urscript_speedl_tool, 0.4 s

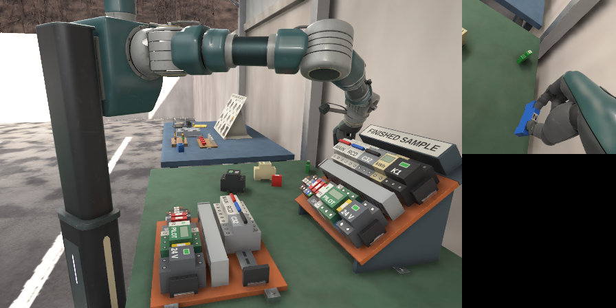R 372 260 932, 1 100 0, 6 0 100, 10, tips 15 29 124, 15 62 125, 6 44 63, -10 41 57, -22 41 51. Base. Camera 390, 0 27 96, 100 0 0

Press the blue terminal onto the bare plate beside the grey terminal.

speedl(in_tool([0.190, 0.013, 0.029, 0.00, 0.01, 0.21]), a=5)
rq_move(255)
set_thumb([0.000, 0.000, 0.000])
set_index([0.000, 0.000, 0.000])
set_middle([0.000, 0.000, 0.000])
set_ring([-0.002, 0.006, -0.004])
set_little([0.000, 0.000, 0.000])
set_base([0.000, 0.000, 0.000])
